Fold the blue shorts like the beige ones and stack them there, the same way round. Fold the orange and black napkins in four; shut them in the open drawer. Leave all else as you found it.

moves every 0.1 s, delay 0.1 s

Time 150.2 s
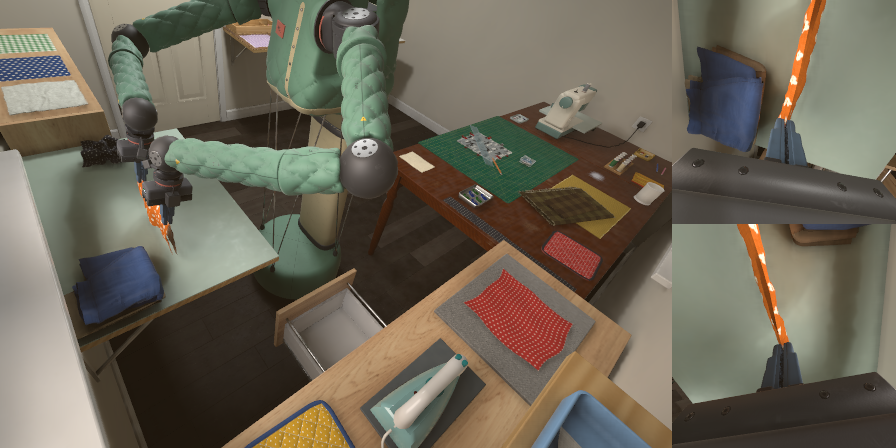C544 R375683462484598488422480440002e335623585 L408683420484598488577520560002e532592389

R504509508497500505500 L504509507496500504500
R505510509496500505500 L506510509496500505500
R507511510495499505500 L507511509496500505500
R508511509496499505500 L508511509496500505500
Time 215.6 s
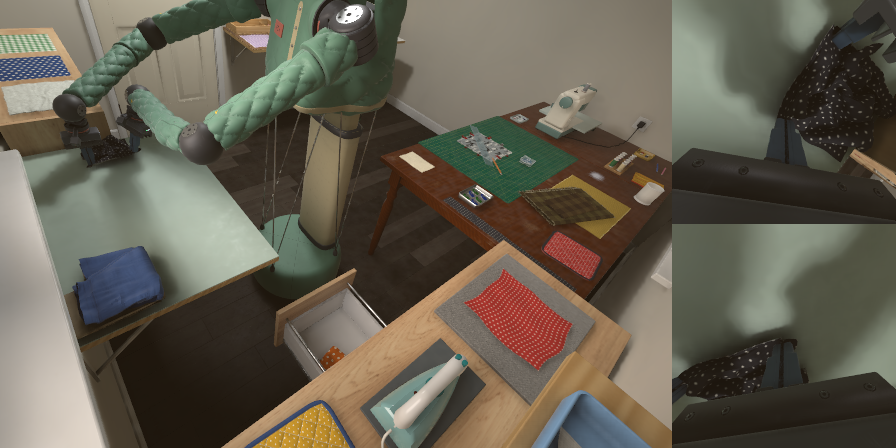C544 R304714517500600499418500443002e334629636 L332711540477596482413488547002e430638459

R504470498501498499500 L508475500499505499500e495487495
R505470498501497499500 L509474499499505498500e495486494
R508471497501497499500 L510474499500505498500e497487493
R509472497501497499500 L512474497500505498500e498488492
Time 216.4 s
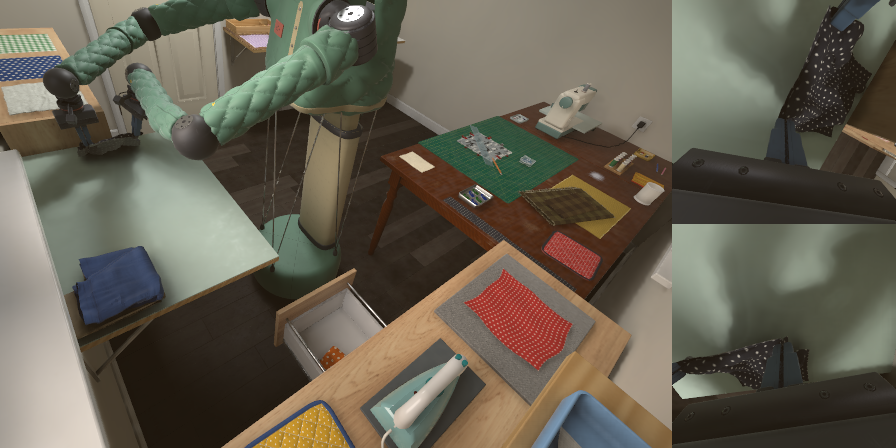C544 R309691514502600502423503436002e331621637 L340690539478596484420492560002e430627450

R513472496501496499500 L514473497499505497500e498485492
R512473496501497499500 L513473497500505498500e499485491
R512474496501498499500 L513474496500504499500e500488492
R512473496501498499500 L513474496500503499500e501490492
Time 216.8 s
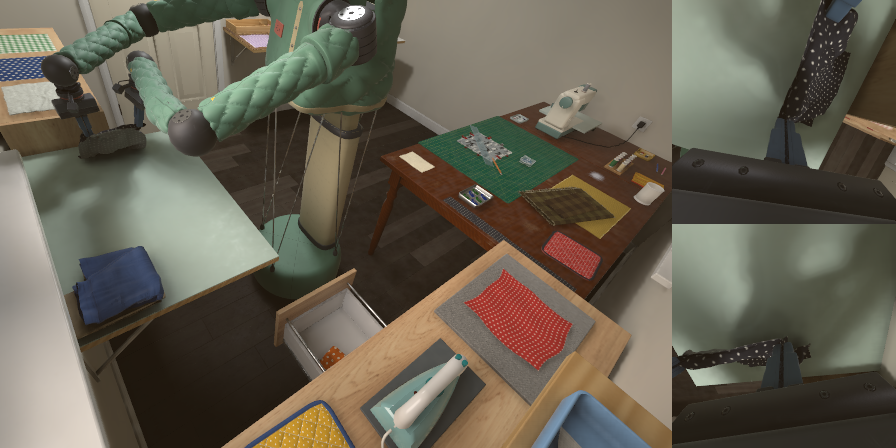C544 R314680513504600503426505433002e329618636 L345679537480597485424495565002e430621445

R512473496 L514474497500502499500e501490493
R512474495501499499500 L514474497500502498500e501490493
R512473495501499498500 L514474497500502499500e501489493
R513473495 L514474496500502499500
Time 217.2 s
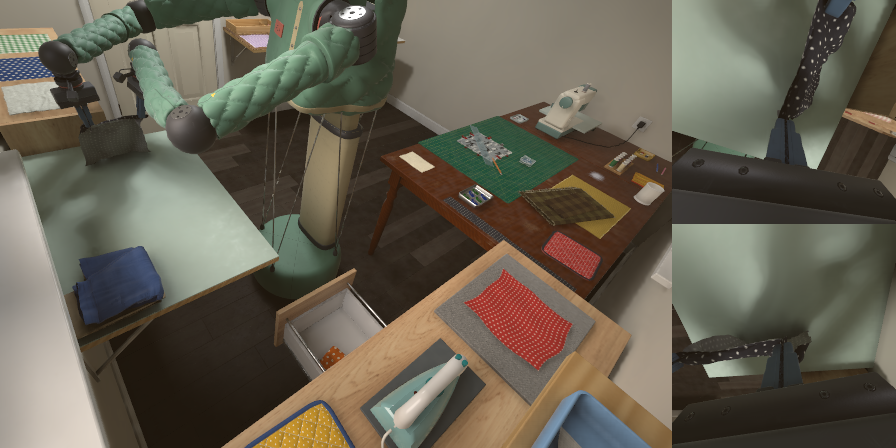C544 R318670511505600505428507431002e328614635 L350669536481597485427496568002e431616441

R513474495500499499500 L514474496500502499500
R513474494501498499500 L514474497500503499500
R514474494e496492487 L515474496500503499500
R514474494e496491488 L515474496500502498500
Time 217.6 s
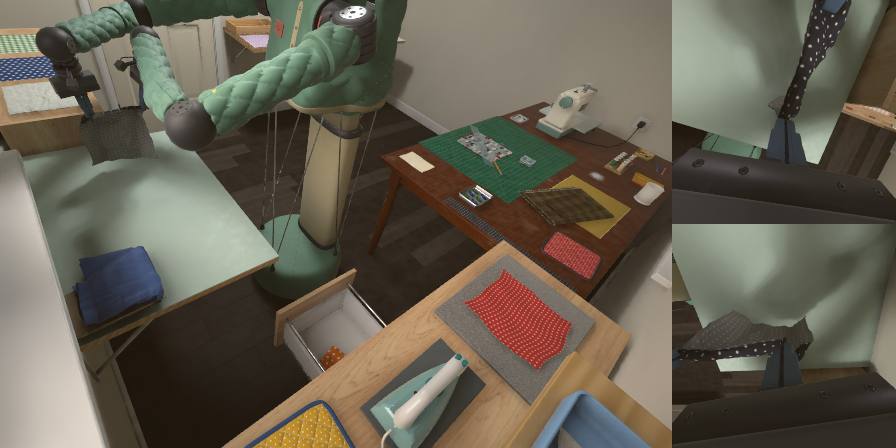C544 R323659509507600506430509429002e327611633 L355658534481597486429497571002e432611437

R511480495500499499500 L513480497500502498500
R508484496500499499500 L509484498
R505492498 L506491500
L503496501
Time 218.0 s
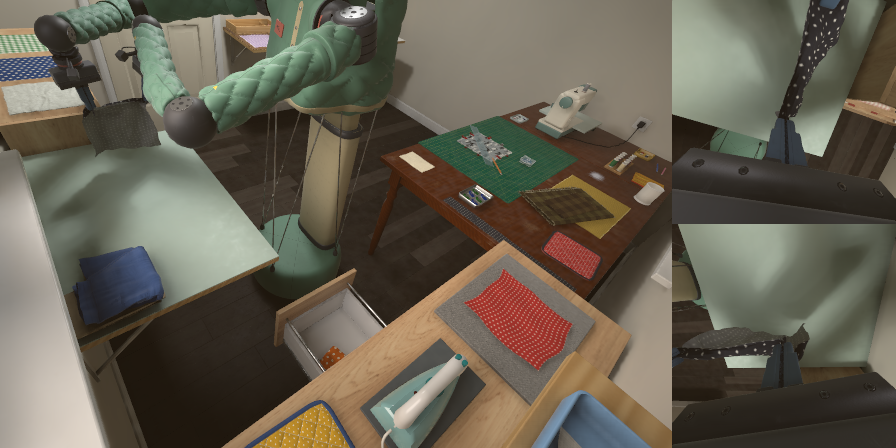C544 R327652508508599506431510429002e326608630 L359651533483597486431498572002e433607434

hold
hold
hold
hold
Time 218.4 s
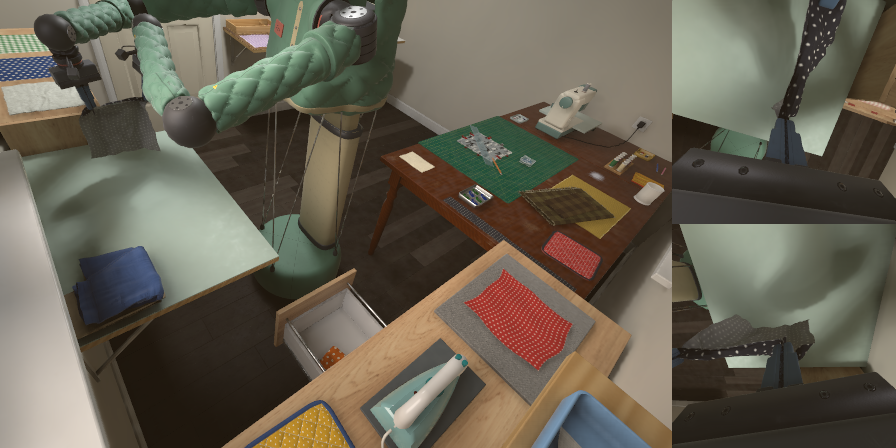C544 R328652508508599506431510429002e325608630 L359651533483597486431498572002e433607434

hold
hold
hold
hold
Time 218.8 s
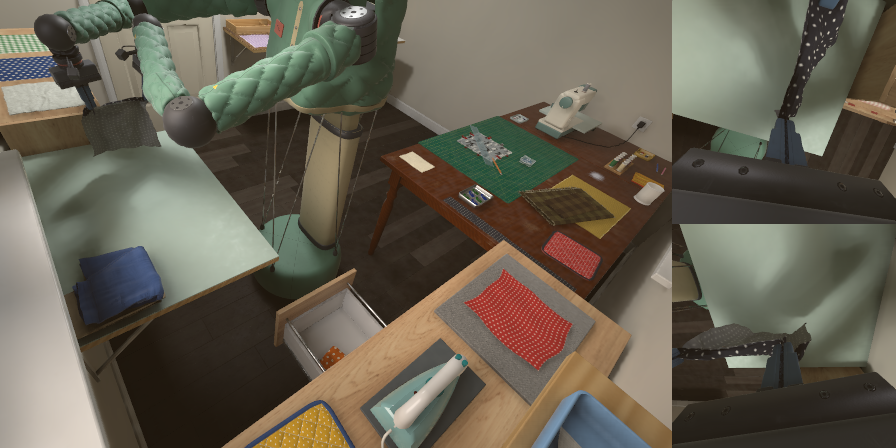C544 R328652508508599506431510429002e325608630 L360651533483597486431498572002e433607434

hold
hold
hold
hold
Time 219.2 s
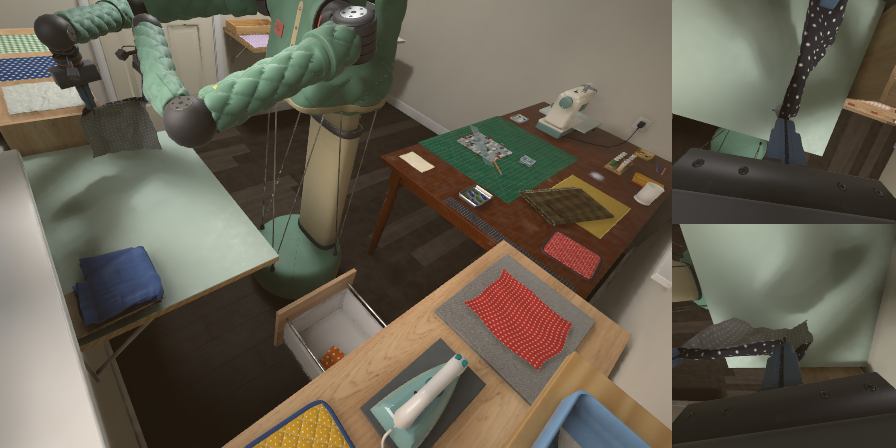C544 R328652508508599506431510429002e325608630 L359651533483597486431498572002e433607434

hold
hold
hold
hold
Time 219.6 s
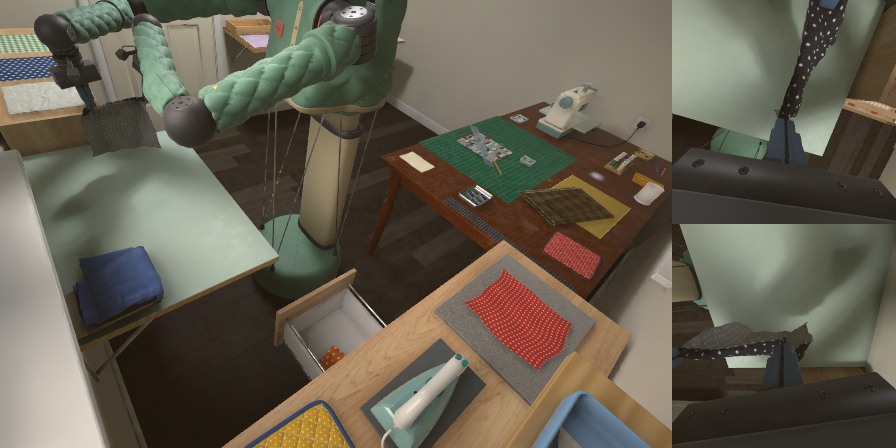C544 R328652508508599506431510429002e325608630 L360651533483597486431498572002e433607434

hold
hold
hold
hold
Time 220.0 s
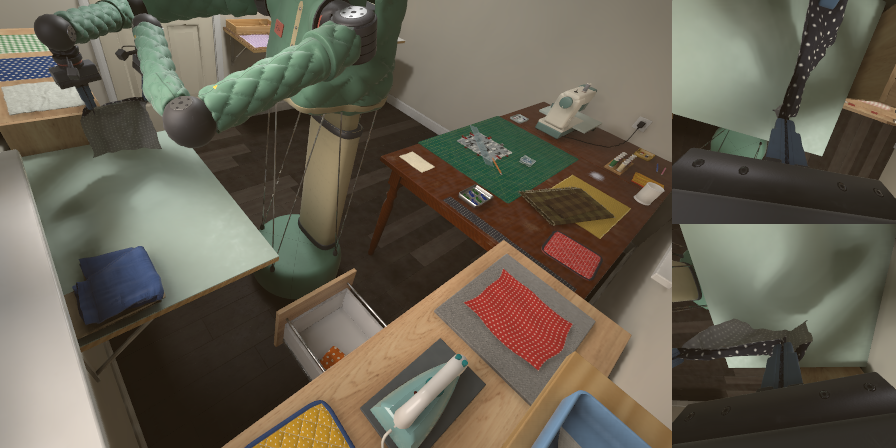C544 R328652508508599506431510429002e325608630 L359651533483597486431498572002e433607434

hold
hold
hold
hold
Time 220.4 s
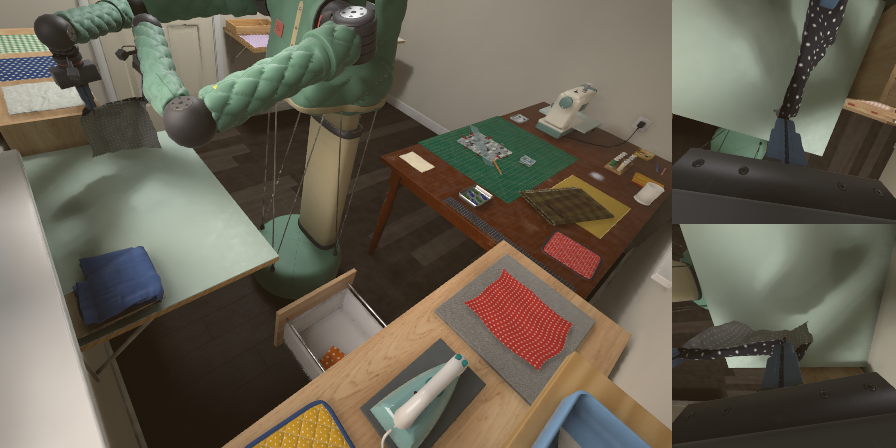C544 R328652508508599506431510429002e325608630 L359651533483597486431498572002e433607434

hold
hold
hold
hold
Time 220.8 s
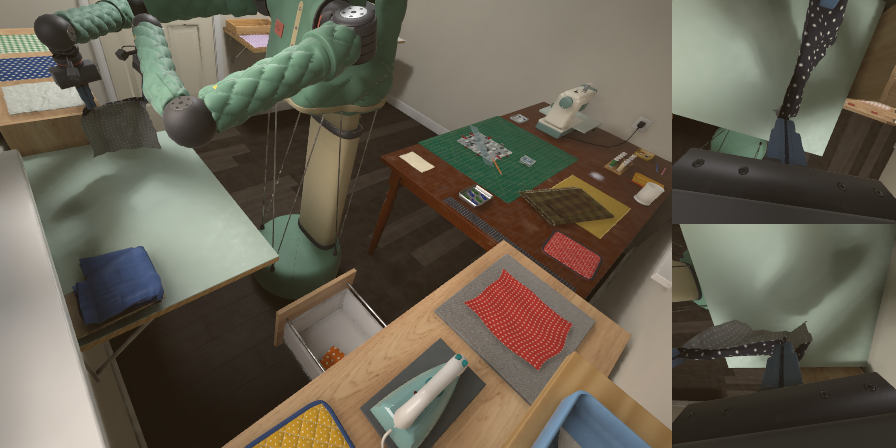C544 R328652508508599506431510429002e325608630 L360651533483597486431498572002e433607434

hold
hold
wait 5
R505502499500501501500 L506503500502501500500
R510506498501501502500 L510508499503501501500
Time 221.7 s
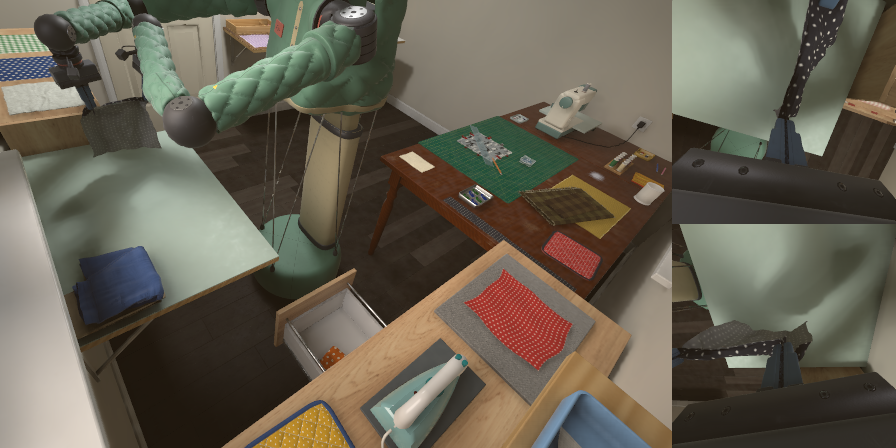C544 R328652508508599506431510429002e325608630 L360651533483597486431498572002e433607434

R515510497502502504500 L514513497504502501500
R517512495502502504500 L516515495504502501500
R517514493502501503500 L517516494504502501500e518513488
R516514492502500503500 L516515492503501501500e518510487
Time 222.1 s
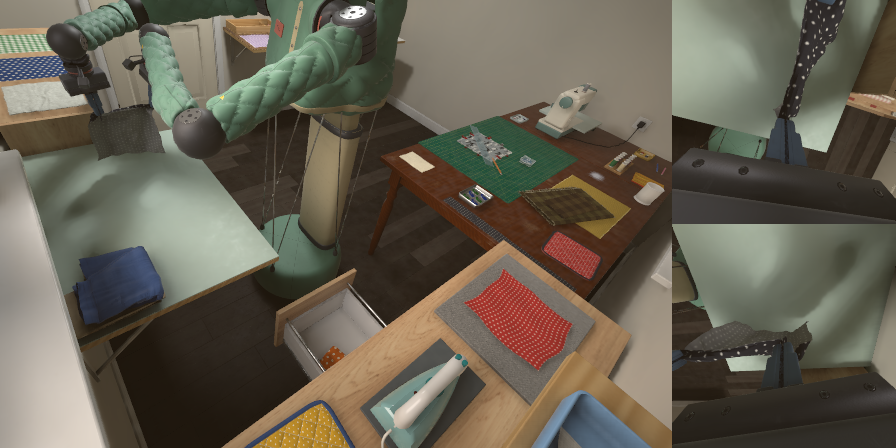C544 R333656507504600509429509430002e326610628 L365657532481598491433493574002e439612430

R515514491502500503500 L515514491503500501500
R514513490502501502500 L515514489502500501500
R515514488502500502500 L515515489502501502500
R515514487502500502500 L515515487502500502500
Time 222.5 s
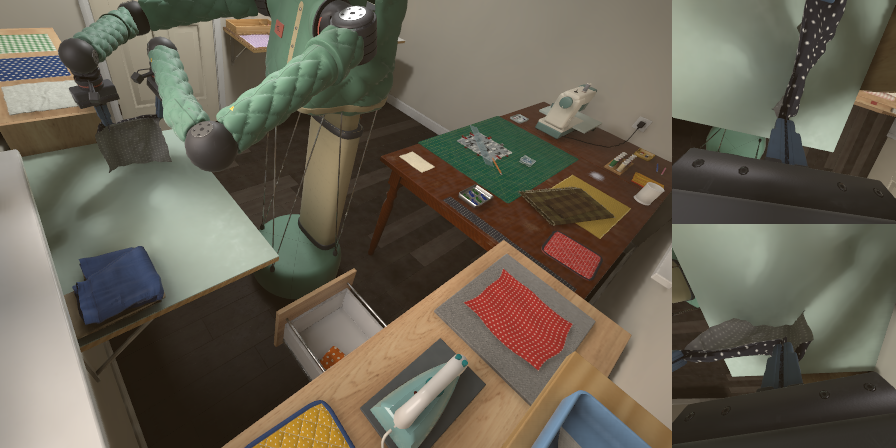C544 R339663503501599512428509431002e327613623 L371663527479598495434490574002e447616425

R514514486502500502500 L515513487503500502500
R514514486502500502500 L515513487503500502500
R514514486502500502500 L514513487502501502500
R514513487502500502500 L514513488502501502500e523506488
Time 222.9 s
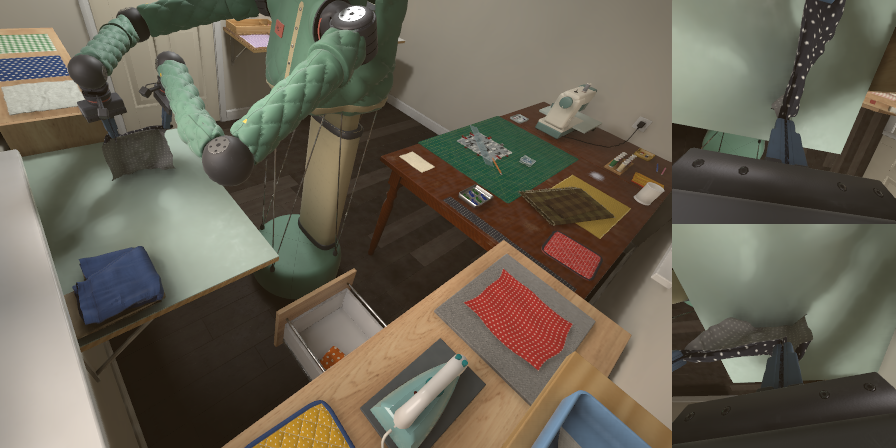C544 R345669497498599515428509431002e328617615 L376669522476597499434485574002e457620419

R514513487502500502500 L514514488502500501500e523505487
R513513487502500502500 L514514487502500501500
R513514486502500501500 L514514487502500501500
R513513486502500501500 L514514487502500501500
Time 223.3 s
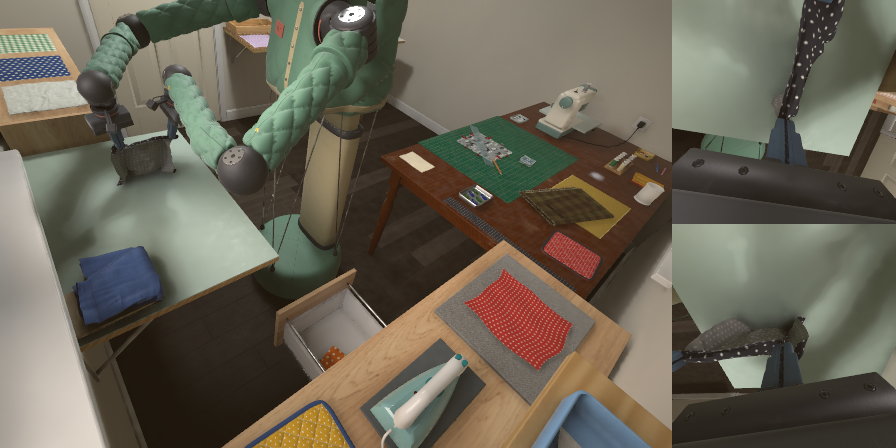C544 R350676492496598518428510431002e330620607 L382676517474597501435482574002e467623414

R514513486 L514514487502500501500
R514513486501500502500 L514514487502501502500
R513513486501500502500e506505477 L514513487
R513514486502500502500 L514514487502500501500
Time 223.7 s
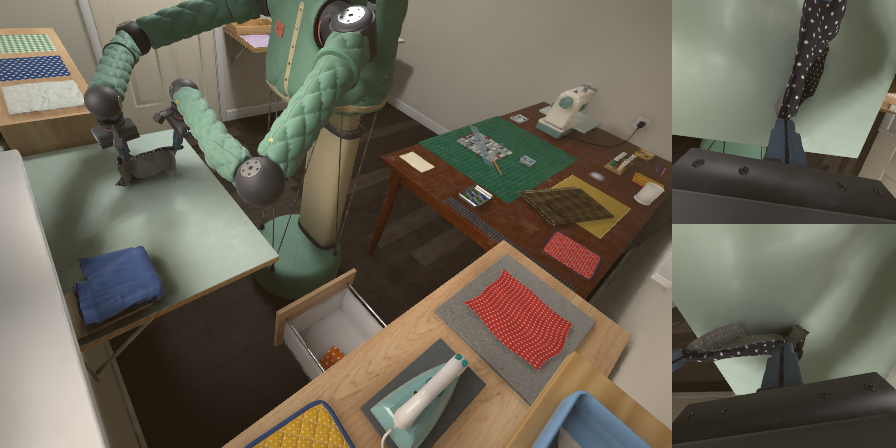C544 R356682486494598521428510432002e332624599 L387682511472596504436478573002e477626410

R512513487 L513513487502500501500e523501491
R513514487501500501500 L513514487502500501500
R512512486501500502500 L513513487502500501500
R512513486502500502500 L513514486502500501500
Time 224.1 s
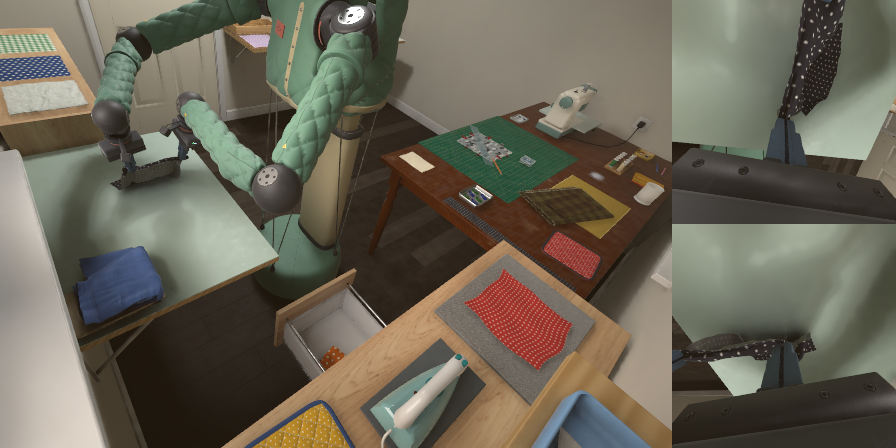C544 R361688480493597523428510432002e335626591 L392688505471595506436475573002e487627406

R513513486 L513513486
R513513486501500501500 L513513486501501501500
R512512485 L512513487e521499494
R511511486500500501500 L512512487501500501500e520498494
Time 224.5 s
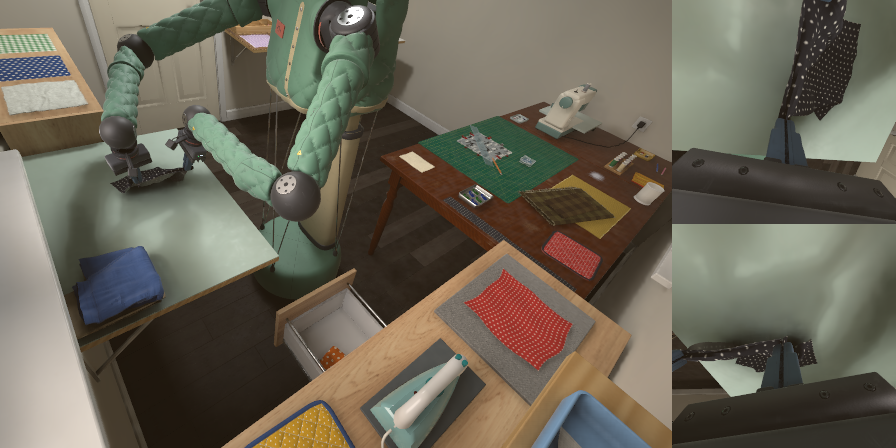C544 R366694474491596525427511432002e339630583 L397694499469595508437473573002e498628404

R512512486500500501500 L512512486501500501500e521498494
R512512486501500501500 L512513487501500501500e521499495
R512512485501500501500 L512512486e520498495
R511512485 L513512486501500500500e520498496
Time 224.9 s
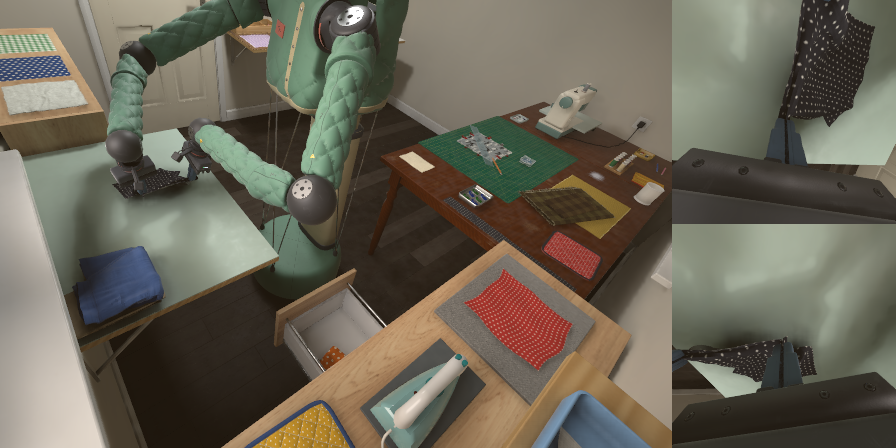C544 R371700467490596527427511432002e343632575 L402700492468594510437471572002e508628401

R512512486500500501500 L513512486501500501500e521498496
R512511485501500501500 L512512486501500501500
R512510485 L512511485
R512510484 L513511485
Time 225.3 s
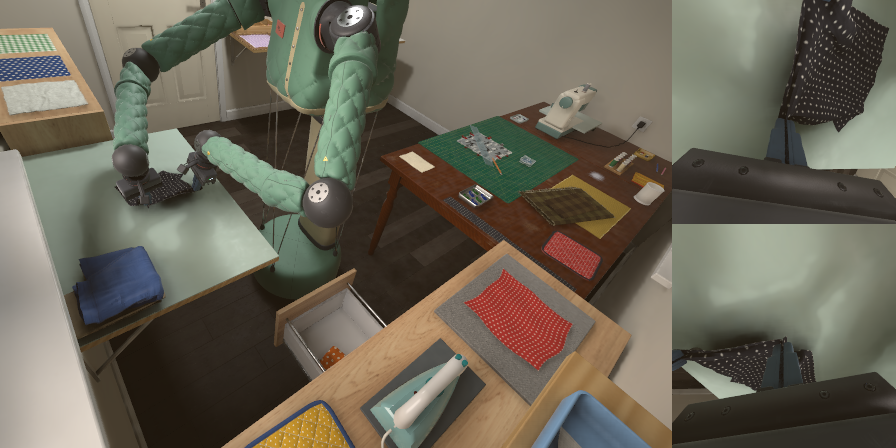C544 R376705461489595528427512432002e348635567 L407706486467594511437469572002e517627400

R512511484499500500500 L514511485
R514510484498499500500 L514510485499500499500
R513510484497500499500 L514510484498500498500
R513509484497500499500 L513509485498500498500e509493497
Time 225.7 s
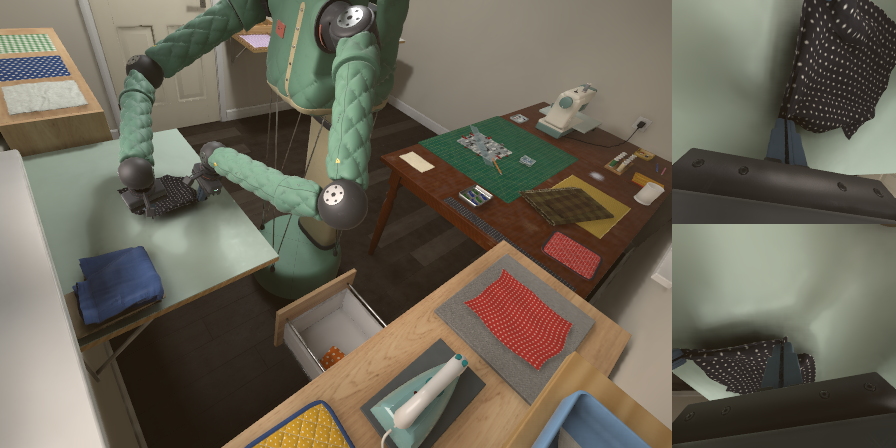C544 R381710454489596527428511432002e353638560 L413711479467594510437470572002e526626399

R510507488498500499500 L511507488498500498500e507493496
R508504490498500499500 L509505491
R504502495 L504502496
hold
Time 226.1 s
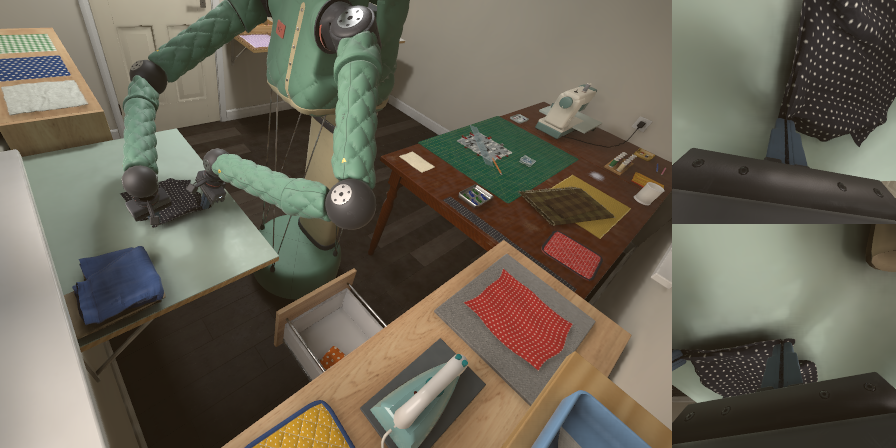C544 R385714448491596525428511432002e357640556 L417714473469595508437473573002e530624398

R500498501
hold
R500498501499500500500 L501498501499500499500
R501500500494500498500 L502500500496500495500
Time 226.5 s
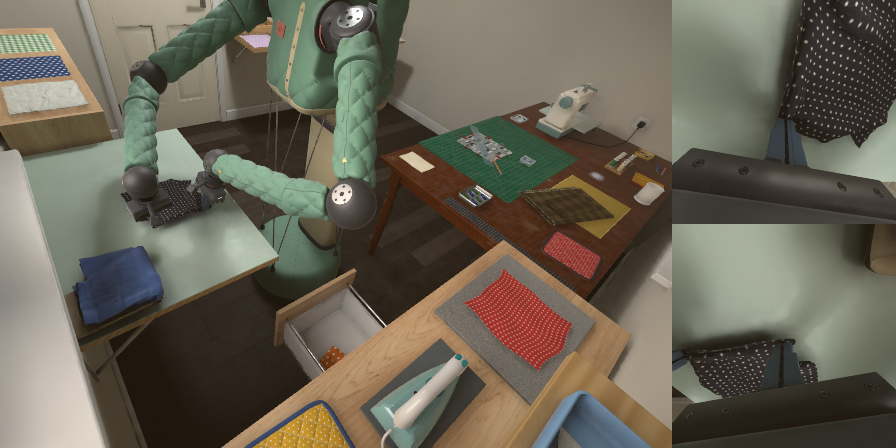C544 R386714448491597525428511432002e358640556 L417714473469595508437473573002e530624398

R503502500488500496500 L502501498492499491500
R503503500484500495500e493509523 L502502498490499488500
R504502500484500496500 L502502498489499488500
R502501501490500497500 L502500499493499492500
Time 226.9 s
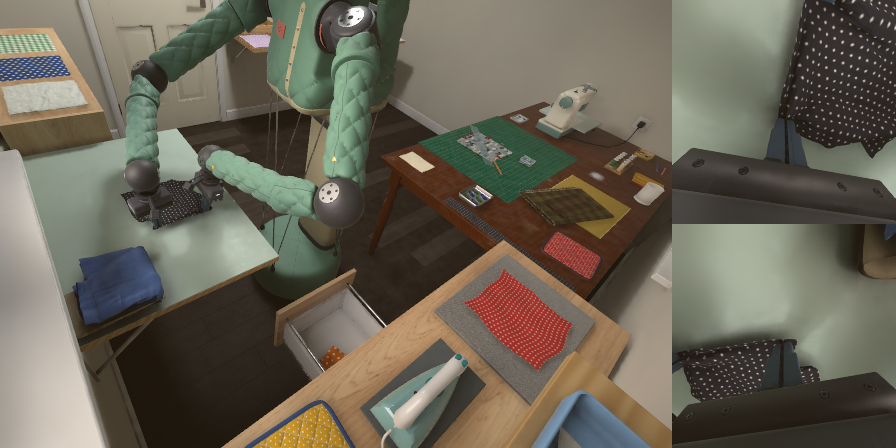C544 R387715447496600508428503431002e355643563 L418715472482598497433490574002e523624398

L501499500
R502498500
hold
hold
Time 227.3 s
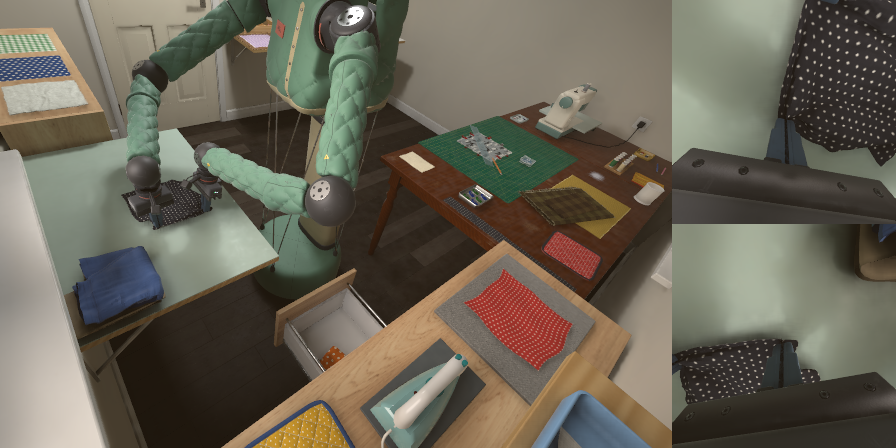C544 R387715447498600502428500430002e354644567 L418715471487599493432496574002e518625399

hold
R498499502 L499499503
R498499503 L498499503
R498499503 L498499503
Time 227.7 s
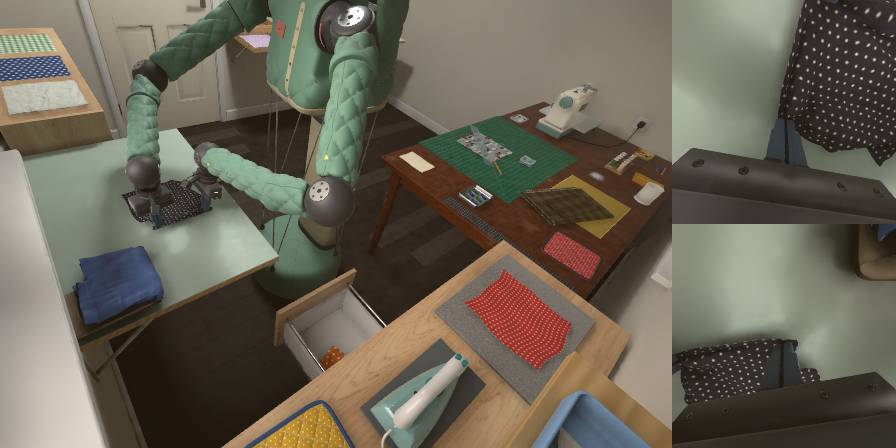C544 R387715448498600502428500430002e354644567 L418715472487599493432496574002e518625399

hold
hold
L501499501
hold
